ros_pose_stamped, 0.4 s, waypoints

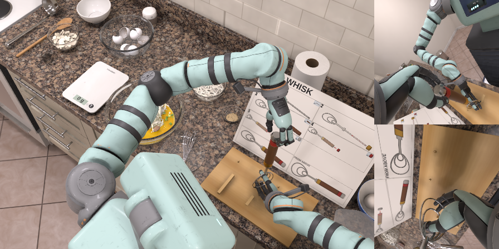R 452 4 83, 56 82 -11, -6 -9 -99, 42, tips 15 14 105, 19 72 106, 4 64 107. L 447 -6 335, 0 1 -100, 42 91 1, 33, tips 13 -16 105, 18 -62 105, 3 -62 105. Base. Camera -136 -192 1197, 45 37 -81, 61 -79 -2
right_pose: {position: {x: 0.4520, y: 0.0039, z: 0.0829}, orientation: {x: -0.713, y: 0.219, z: -0.196, w: 0.636}}
right_gripper: {position: 0.0416}
right_thumb: {thumb_x: 0.0147, thumb_y: 0.0138, thumb_z: 0.1051}
right_index: {index_x: 0.0189, index_y: 0.0721, index_z: 0.1060}
right_middle: {middle_x: 0.0036, middle_y: 0.0640, middle_z: 0.1072}
left_pose: {position: {x: 0.4471, y: -0.0056, z: 0.3354}, orientation: {x: 0.214, y: 0.977, z: 0.004, w: 0.000}}
left_gripper: {position: 0.0333}
left_thumb: {thumb_x: 0.0126, thumb_y: -0.0164, thumb_z: 0.1045}
left_index: {index_x: 0.0180, index_y: -0.0624, index_z: 0.1053}
left_middle: {middle_x: 0.0033, middle_y: -0.0622, middle_z: 0.1049}
base: {forward: 0.0000, left: 0.0000, turn_left: 0.000}

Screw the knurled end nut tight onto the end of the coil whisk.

right_pose: {position: {x: 0.4513, y: 0.0059, z: 0.0835}, orientation: {x: -0.714, y: 0.219, z: -0.196, w: 0.635}}
right_gripper: {position: 0.0266}
right_thumb: {thumb_x: 0.0150, thumb_y: 0.0307, thumb_z: 0.1028}
right_index: {index_x: 0.0180, index_y: 0.0610, index_z: 0.1058}
right_middle: {middle_x: 0.0041, middle_y: 0.0549, middle_z: 0.1054}
left_pose: {position: {x: 0.4459, y: -0.0042, z: 0.3362}, orientation: {x: -0.224, y: 0.975, z: -0.001, w: 0.000}}
left_gripper: {position: 0.0334}
left_thumb: {thumb_x: 0.0124, thumb_y: -0.0162, thumb_z: 0.1045}
left_index: {index_x: 0.0180, index_y: -0.0625, index_z: 0.1053}
left_middle: {middle_x: 0.0033, middle_y: -0.0623, middle_z: 0.1049}
base: {forward: 0.0000, left: 0.0001, turn_left: 0.000}
